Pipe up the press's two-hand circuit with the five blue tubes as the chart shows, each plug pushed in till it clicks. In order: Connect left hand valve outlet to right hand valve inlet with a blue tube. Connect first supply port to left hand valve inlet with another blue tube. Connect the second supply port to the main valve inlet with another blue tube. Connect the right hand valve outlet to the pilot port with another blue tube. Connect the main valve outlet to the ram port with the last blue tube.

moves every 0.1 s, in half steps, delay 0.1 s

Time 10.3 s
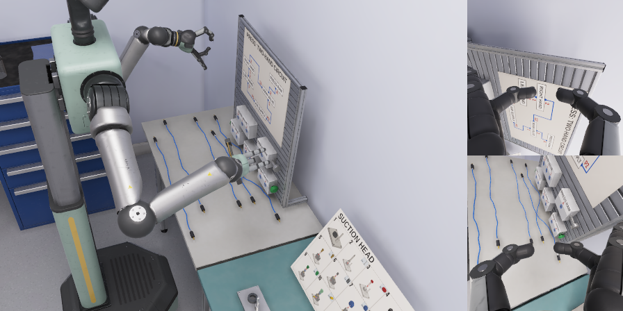C542 R515783554518562576591461511024t500477628i523599632m500518630r477599632e443738453 L487741696590529533525405517027t500524629i523401633m500479631r477401633e380784663

R492548504488502484500i500504496r500504496e482528508 L484514518472478496500
R492548504488502484500e480532510 L482516518472476496500e514508470
R492546504486502484500i500503498m500501500r500503498 L482516518470476494500e518506470
R490544504488502484500 L482514516472476496500e524504474
R490544504488502484500i500503497r500503497 L482516516472476496500e534502470
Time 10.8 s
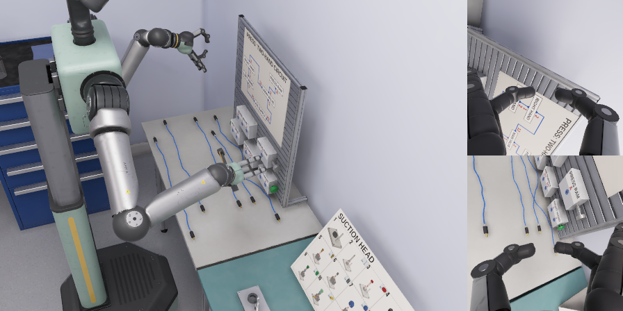C542 R514796555529567568585449515026t500477629i523601631m500521631r477601631e438745455 L483746701583537542514413547026t500523629i523401633m500479631r477401633e384786656

R490544504488502484500 L482516516472476496500e555500453
R490542504488502484500 L482518516472476496500e577496433
R488544504486502484500 L482518514472474496500e573490419
R488542504486502484500 L480520512472474496500e535494440
R490540506486502486500 L480520514472474496500e500500478
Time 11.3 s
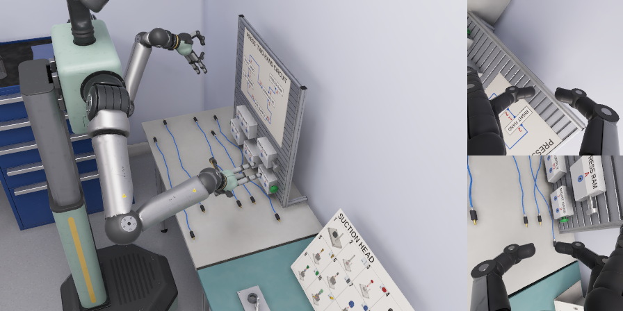C542 R512809555540570559577439520026t500477629i523603629m500521631r477603629e431752458 L479751705574546549498429571026t500523629i523401633m500479631r477401633e398785639

R488540510484502488500 L478520516474474496500e486502504
R490536512484502488500 L478522516474474496500e480504518
R492536514484502490500 L480526516474474496500
R494536514482502490500 L482528514474472496500
R496532514482502492500 L482528512476472496500
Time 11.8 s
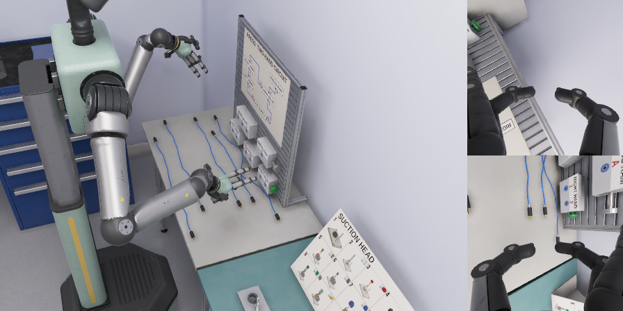C542 R510820558548574547571436529026t500477629i523603629m500521631r477603629e427760464 L474759709563557553476450583026t500523629i523401633m500479631r477401633e394786641

R496530514482502496500 L482530512476472496500
R496528516480502496500 L482534512476472496500
R500526518480504498500 L484538510478472496500
R502524518480504500500 L484540510478472496500
R502522520480502500500 L484544510478470496500
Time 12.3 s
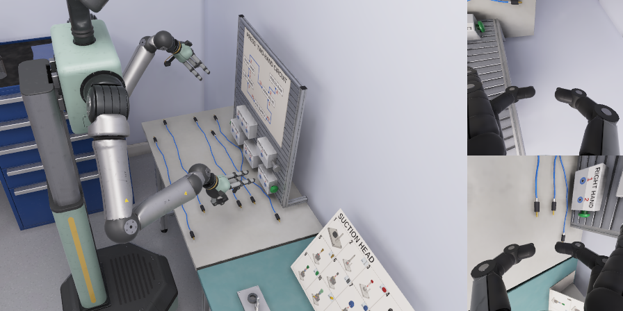C542 R511829562551580531570440539026t500477629i523603629m500521631r477603629e429769473 L470769712551567554452470582026t500523629i523401633m500479631r477401633e387787647

R502522520480502502500 L488544508478470496500
R504520518480502502500 L488548508480470496500
R506520518480502502500 L490554506480468496500
R506518518482502504500 L490556506482468496500
R506516520482502504500 L492558506482468494500
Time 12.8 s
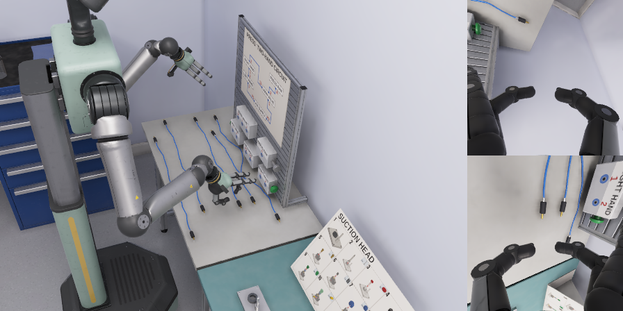C542 R513835566549586515573450547026t500477629i523603629m500521631r477603629e435774484 L467784714537576553428487568026t500523629i523401633m500479631r477401633e378786657

R506516520480500506500 L492564506482468494500
R508516518480500506500 L496568506484468494500
R506518520480500506500 L498570504484468494500
R508516520482500504500 L498572502486466492500
R508514518482500506500 L500578502486466492500
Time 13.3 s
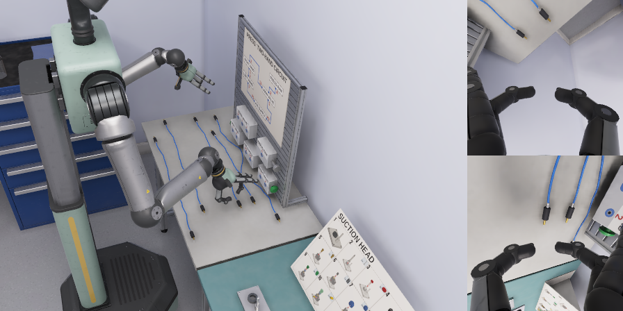C542 R515840572545590499575464555026t500477629i523603629m500521631r477603629e444778496 L467804716525582551410501543026t500523629i523401633m500479631r477401633e370782670

R508514516480500506500 L500580502486466494500
R508516520480500506500 L502584500488466494500
R510516518482500506500 L504586502490466492500
R508514516484500506500 L504588502490466492500
R506512514486500506500 L504588500490466492500
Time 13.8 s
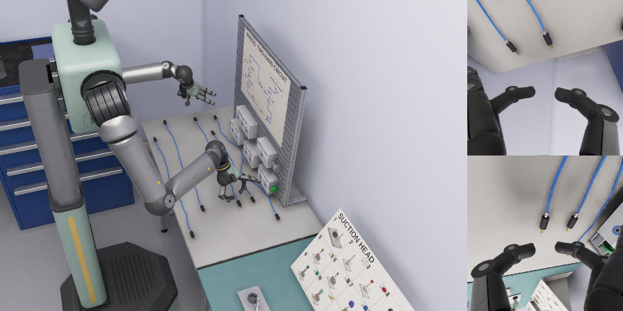C542 R518845576539590482577479560026t500477629i523603629m500521631r477603629e451779510 L468828717513587547401510510026t500523629i523401633m500479631r477401633e371777680

R504508512488498504500 L506586498490468494500
R504506508490498502500 L504576498492472494500
R502504504492500502500 L502556496494478496500
R500502502 L502534496498486496500
L500514498
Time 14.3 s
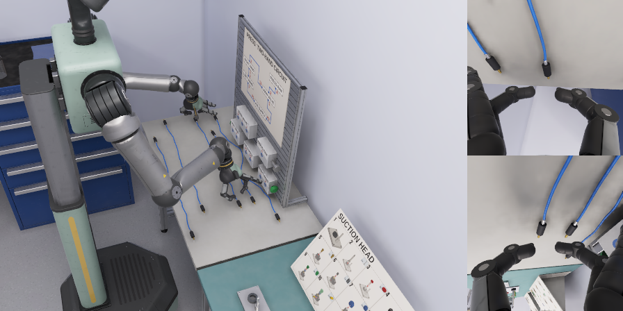C542 R519847579536590475577486562026t500477629i523603629m500521631r477603629e454779517 L469847717506590544402514485026t500523629i523401633m500479631r477401633e377777680

R500498498500500500500 L498500500500500500500
L498496498
hold
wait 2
R498498498 L498496498
hold
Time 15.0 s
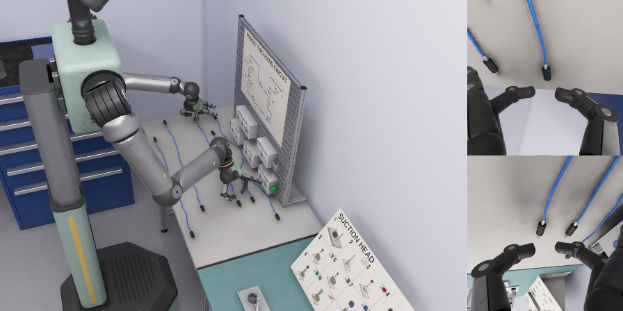C542 R520847579536590475577486562026t500477629i523603629m500521631r477603629e454779517 L469847717506590544402514485026t500523629i523401633m500479631r477401633e377777680

hold
R500516496 L502514498500510498500
R502534494500502500500 L506532500500518498500
R502538496 L504534500500516500500
R502532498 L502528500
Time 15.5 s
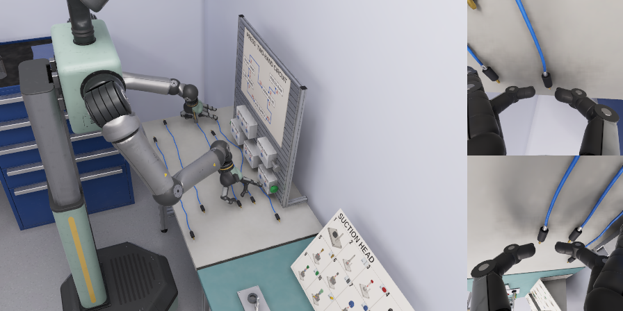C542 R520853578536590474578486561026t500477629i523603629m500521631r477603629e456778518 L470852717510590543401514494026t500523629i523401633m500479631r477401633e377776682

R500524498 L498522498500504500500
R498516498 L498514498
hold
L498500498
hold
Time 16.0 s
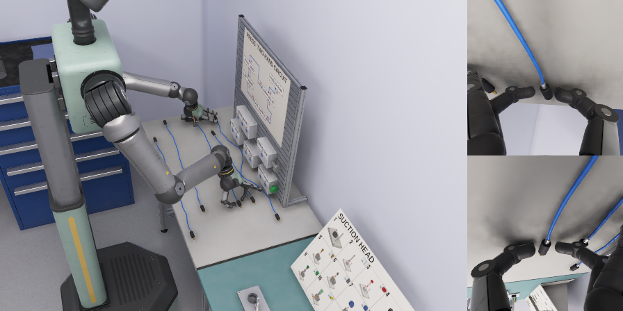C542 R520857578536590474578486561026t500477629i523603629m500521631r477603629e456778519 L470856717511590543401514496026t500522628i523401633m500479631r477401633e378776682

hold
Rt500503500m500496500 Lt500497501m500504500
Rt500505500m500495500 Lt500496501m500505500
Rm500495500 Lm500505500
Rt500504500m500495500 Lt500497500m500505500
Rt500503500m500495500 Lt500497500m500505500
Rt500503500m500495500 Lt500497500m500505500
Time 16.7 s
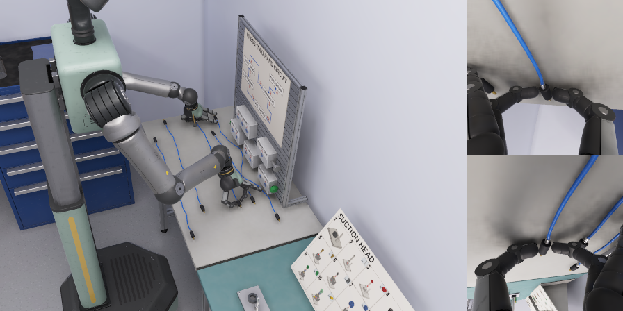C542 R520857578536590474578486561015t500482629i523603629m500515631r477603629e456778519 L470856717511590543401514496016t500518629i523401633m500485631r477401633e378776682

Rt500503500m500495500 Lt500497500m500505500
Rt500504500m500499500 Lt500499500m500501500
R498500498t500502498i500499501m500495497r500499501 Lt500496497i500498498m500510494r500498498
Rt500508494i500495504m500485490r500495504 Lt500489493i500501500m500519487r500501500
Rt500513490i500494505m500477483r500494505 Lt500487492i500504503m500521485r500504503
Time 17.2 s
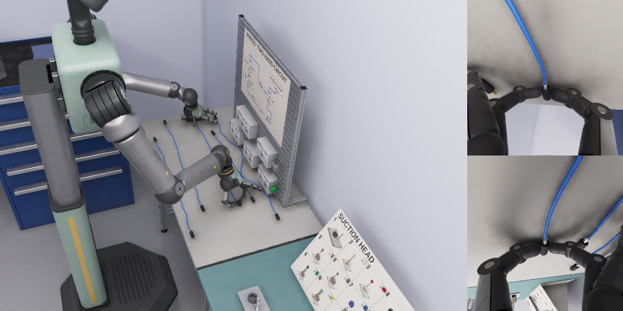C542 R520857578536590474578486561009t500485629i523602629m500511630r477602629e456778519 L470856717511590543401514496009t500516629i523402633m500490630r477402633e378776682

R500500498t500515489i500494505m500476482r500494505 Lt500490494i500506504m500515491r500506504
Rt500517489i500494505m500475483r500494505 L498500500t500491495i500505503m500513493r500505503
R498500498i500494505r500494505 Li500503502m500512494
Ri500493505r500493505 Lt500489494m500515492r500499499
Rt500517488i500493504m500475482r500493504 Lt500488492m500517489r500497498
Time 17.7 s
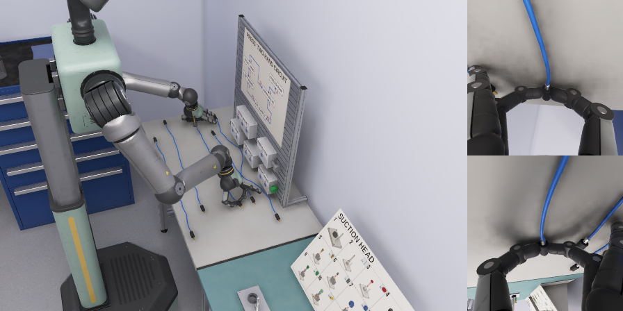C542 R520857578536590474578486561008t500485629i523593637m500510630r477593637e456778519 L471856717512590543401515496008t500516629i523409639m500490630r477414642e378776682

Ri500494504r500494504 Lt500486491i500502501m500520487
Ri500493504r500493504 Lt500485490m500522485
Rr500493504 Lt500483488m500524482
Rr500496502 Lr500497498
Ri500493504r500497501 Lt500482488m500525482
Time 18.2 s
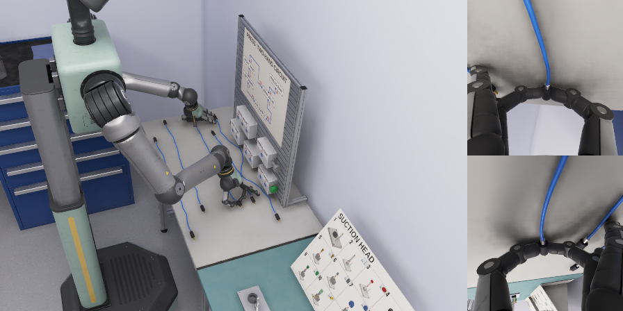C542 R520857578536590475578486561007t500485629i523589640m500510630r477583643e456778519 L471856717512590543401515496008t500515629i523410639m500490630r477414642e378776682

R498498496500498500500 L496496500500502502500
R498490496502496500500r500497501 L496488500498504500500
R498476498504488500500 L498476494498510498500
R500462500506480500500i500495502r500497501 L504464488496520496500t500484488i500498499m500524483
R500458504508474498500 L512456476496526494500t500487491i500498498m500519488r500498499
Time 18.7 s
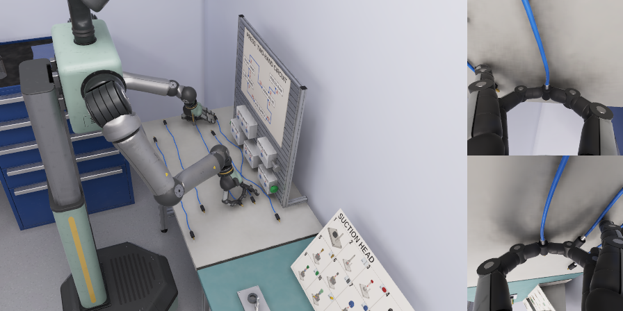C542 R520853578538590479574484566007t500485629i523583643m500510631r477579644e455778514 L471853716516590540401516502008t500515629i523415643m500490631r477414642e374776682

R500462508510470498500i500497501 L520460458494530492500t500490493i500498498m500514492r500499499
R500468514510466498500i500497501 L525466446492534492500t500491494i500498499m500513493r500498499
R502472518512466498500 L531472440492536492500t500489493i500504502m500516491
R504472520512466498500 L533472436494536490500t500488492i500504502m500518489r500501500
R504472520512464498500 L531472434492536490500t500486490i500502501m500521486r500500499
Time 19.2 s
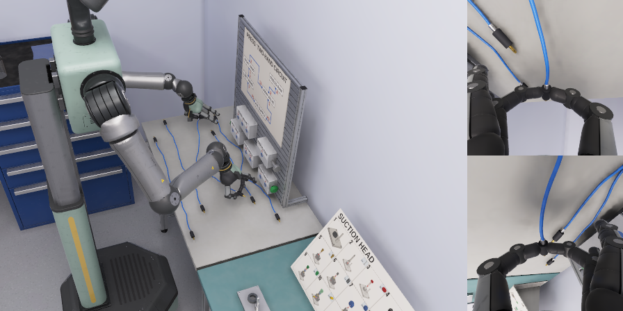C542 R521844582543590500550476583007t500485629i523578645m500510631r477577645e454777505 L478843703533590527408524531008t500515629i523415642m500490631r477412641e370777680

R502474518512464498500 L529476436492534492500t500484489i500502501m500523484r500501500
R502476520512464498500 L533476436492536490500t500483488i500502501m500525482r500504502
R504480520512464498500 L533480434492536490500t500482487i500502501m500526481r500506503
R504482520514464498500e518482480 L533482434492536490500
R504484520514464498500 L535484436492536490500t500484488i500502501m500524483r500504502
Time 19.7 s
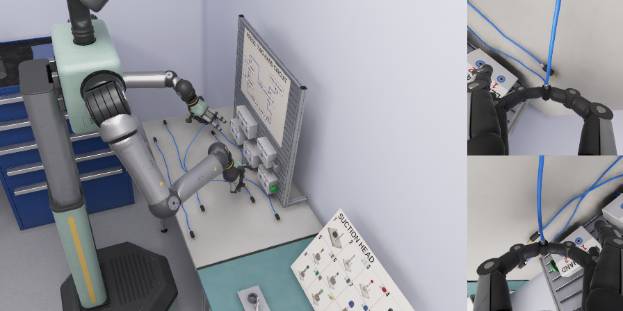C542 R522838589541588525519465592007t500485629i523578645m500510631r477577645e456774499 L487837684547588507426535558007t500515629i523418644m500490631r477418643e373778678

R504484520512464498500 L535484436492536490500t500483488m500525482r500504502
R504490520512466498500 L533492438492536492500t500484488m500524483
R508496522512466498500 L535498446492534492500t500487491i500502501m500519488r500504501
R514512524510466498500 L538512460492532492500t500490493m500515491r500503501
R524528528510470498500 L540528478494532492500t500491494i500501500m500513493
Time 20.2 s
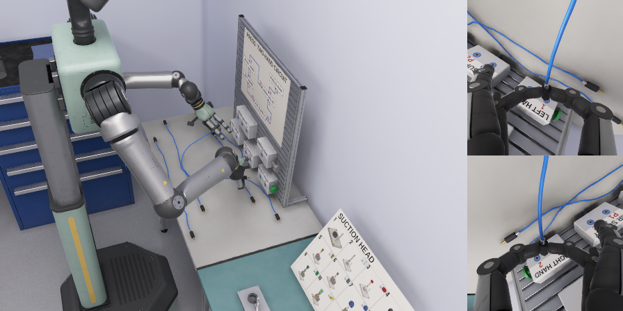C542 R524836596530583547487455588007t500485629i523578645m500510631r477577645e461770498 L497835668553583484453544576007t500515629i523420645m500490631r477424646e383778678

R526536528510476500500 L540534492494526492500m500514492r500499500
R528532524508482498500 L536534500494518494500t500488492m500517489
R522522516504488498500 L526524504498510498500t500487491i500501500m500519487
R514510508 L516510504500506498500t500485490m500522485
R506502502 L508502500t500486490m500521486
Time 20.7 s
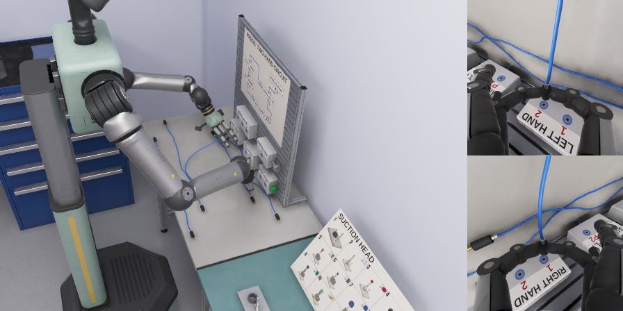C542 R531844602522580556471450582007t500485629i523578645m500510631r477577645e466769506 L507843666553580472469549582007t500515629i523422645m500490631r477423646e394775679

R500498502500500500500 L502500500500500500500t500489493i500503501m500516491r500502500
Lt500491494i500502501m500513493r500501500
Li500501500
Li500499500r500498500
hold
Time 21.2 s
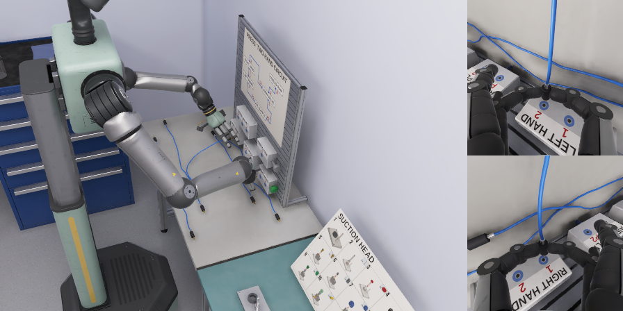C542 R532844602522580556471450582007t500485629i523578645m500510631r477577645e467769507 L508844666553580471470549582007t500515629i523423646m500490631r477423646e395775679

R500498498
R502498494500496500500 L498494500500506500500
R504500492500494500500 L500492502498510498500r500499499
R508500496 L508494506498508498500
R510500502 L512498506
R512498506 L514498504
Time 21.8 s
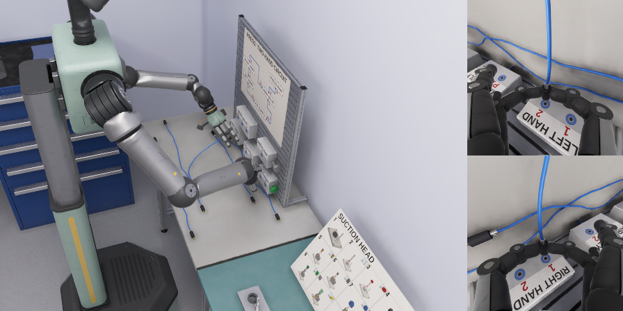C542 R534844602520580557469450581007t500485629i523578645m500510631r477577645e468768508 L510843667552579468475550583007t500515629i523423646m500490631r477422645e398773680

R514496506 L514496504
R512496504 L512498504
R508498504 L512498506
R510498504 L510496504
R512496504 L510496504t500489493i500499499m500516491r500501500
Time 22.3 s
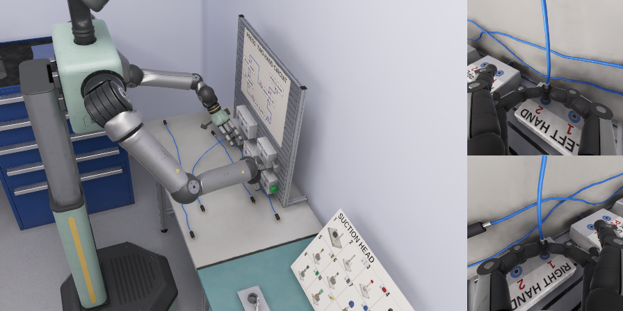C542 R537844603520580557469450581007t500485629i523578645m500510631r477577645e471767511 L513843668551579467475550583007t500515629i523423646m500490631r477421645e402772680

R512496504 L514496504t500488491m500518488
R514496506 L514496504t500486490m500521486
R516496506502500500500 L514494504500500500500t500485489m500523484
R518494506 L516494506t500483488m500525481
R520494508 L518496506m500526480
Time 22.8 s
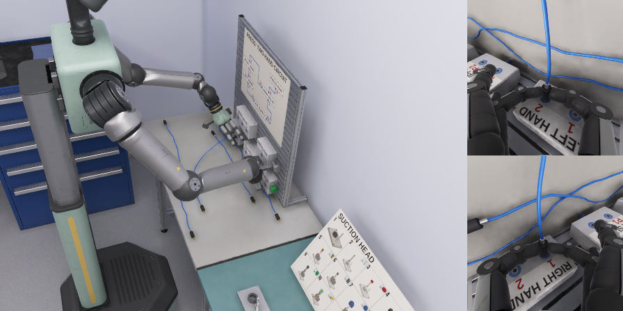C542 R538844604519580557469450581007t500485629i523578645m500510631r477577645e472766513 L514843669551580467475550583007t500515629i523422645m500490631r477423645e405771680

R518496508 L520494506
hold
hold
R506494502t500513491m500480486 L506494500t500486491m500521486
R500494500t500505497m500492496 L500494498t500495497m500508496
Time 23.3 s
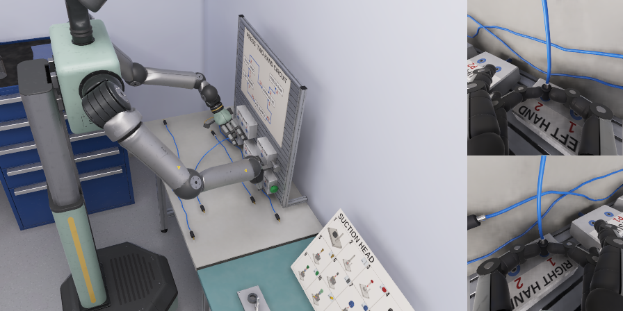C542 R539844604519580557469450581007t500485629i523578645m500510631r477577645e472766514 L516843669551580467474550583007t500515629i523422645m500490631r477423645e406770680

R498494500t500499500m500500501 L498494498t500501500m500500501
Rm500501500 Lm500499500
Rt500499500 Lt500501500
Rt500499500m500502500 Lt500501500m500498500
Rt500497500i500502499m500504500r500502499 Lt500503500i500498499m500496500r500498499
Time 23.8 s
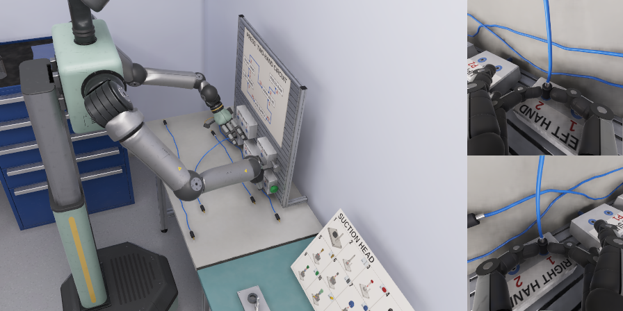C542 R539844604520580557469450581010t500483629i523578645m500511631r477577645e472766513 L516843669551580467475550583010t500516629i523422645m500489632r477423645e405771680

Rt500493500i500509495m500508500r500509495 Lt500507499i500491495m500492499r500491495
Rt500490500i500514493m500509500r500514493 L496498498t500510500i500484491m500491499r500486493
R496498498t500494500i500518489r500518489 Lt500506500i500485491r500482490
Rt500499500i500514491r500514491 L496498500t500502500i500489493
Ri500511492r500510492 Lt500499500i500492494r500490492
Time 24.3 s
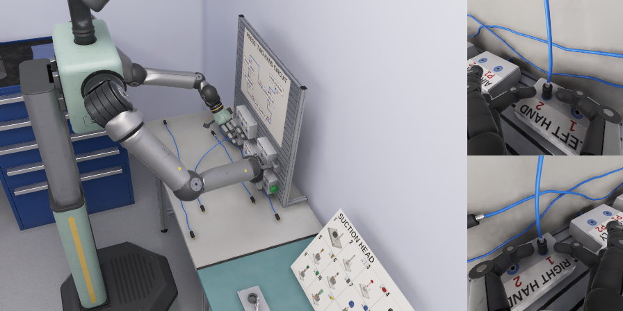C542 R539844604520580557469450581027t500476629i523595635m500520631r477595635e472767512 L515843669551579467475550583027t500524629i523406636m500479631r477404635e405771680

Rt500502500r500507495 Li500493495r500494495
Ri500503497 Li500494496
R494500498i500501499r500502498 L496500498i500496497
R490502496i500501499 L492502496500500502500
R480498490498502502500i500504496r500501499 L482498494r500499499
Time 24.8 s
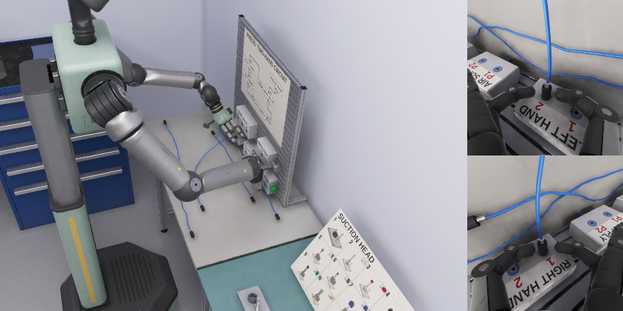C542 R538844604520580557469450581026t500477629i523600632m500521631r477600632e471767512 L515843669551580467474550583027t500523629i523398630m500479631r477398630e404771680

R468488482496506504500i500504497r500502498 L468490490500496502500i500499499r500499499
R456474470496512504500 L454478491500490504500
R446458463494520506500i500502498r500504496 L442464493500482508500
R443454455494528508500r500504496 L438456499500476512500r500498498
R445462451496534506500r500503498 L442460509500472512500
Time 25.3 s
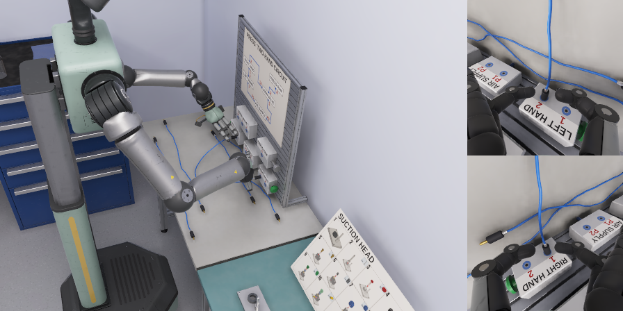C542 R526837595523583550484452586026t500477629i523603629m500521631r477599632e463769499 L502836668549583474461548579027t500523629i523399630m500479631r477399631e390775681

R447478449498536504500 L450470523500468512500
R449492449500538500500r500503497 L460484536500466512500
R451500447502538498500 L469494546500468510500
R449504447502536496500 L473498550500468510500
R449504447502538494500 L473500552500466510500
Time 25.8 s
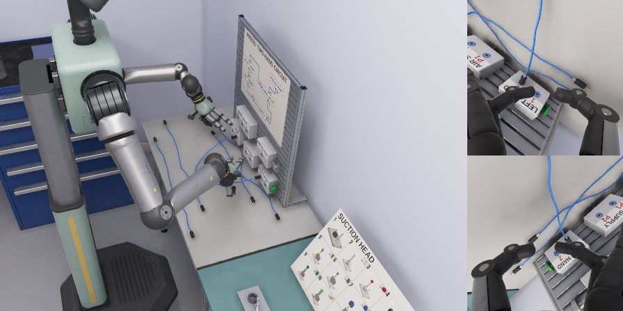C542 R512834581539583539515452586026t500477629i523603629m500521631r477602629e447770483 L491833678546588489434543562027t500523629i523399630m500479631r477399631e382775682

R449502447504538494500 L473502552502466510500
R455502450502536498500 L473502552502466510500e498504498
R466502462500534502500 L473502552500468510500e502504496
R482502478496532510500 L475502550500468512500
R502500496492528516500 L477500546500468514500
